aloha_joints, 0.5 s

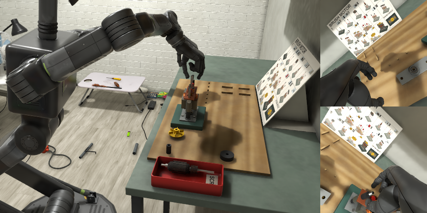R joints 129 2 -109 79 -95 77 -92, 573 56 176, 2 -1 -100, 98 -19 3, 16, tips 15 25 124, 15 69 126, 7 43 74, -10 41 65, -22 39 59. L joints 101 62 -77 99 77 -71 27, 571 311 134, 0 0 -100, -98 19 0, 50, tips 15 -14 124, 23 -80 126, 6 -79 125, -10 -41 66, -22 -39 59. Torso joints 192. Base. Camera 452 -1085 601, 0 90 -44, 100 1 2
[1.760, 1.086, -1.348, 1.723, 1.343, -1.240, 0.467, 0.53, 0.015, -0.014, 0.124, 0.023, -0.080, 0.126, 0.006, -0.079, 0.125, -0.010, -0.041, 0.066, -0.022, -0.039, 0.059, 2.256, 0.030, -1.895, 1.379, -1.664, 1.345, -1.605, 0.16, 0.015, 0.025, 0.124, 0.015, 0.069, 0.126, 0.007, 0.043, 0.074, -0.010, 0.041, 0.065, -0.022, 0.039, 0.059, 0.192, 0.000, 0.000, 0.000]

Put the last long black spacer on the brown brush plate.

[1.763, 1.085, -1.346, 1.723, 1.344, -1.244, 0.467, 0.53, 0.015, -0.014, 0.124, 0.023, -0.080, 0.126, 0.006, -0.079, 0.125, -0.010, -0.041, 0.066, -0.021, -0.039, 0.059, 2.374, 0.220, -1.867, 1.537, -1.600, 1.391, -1.669, 0.16, 0.015, 0.025, 0.124, 0.015, 0.068, 0.126, 0.006, 0.043, 0.074, -0.010, 0.041, 0.066, -0.021, 0.039, 0.059, 0.191, 0.000, 0.000, 0.000]
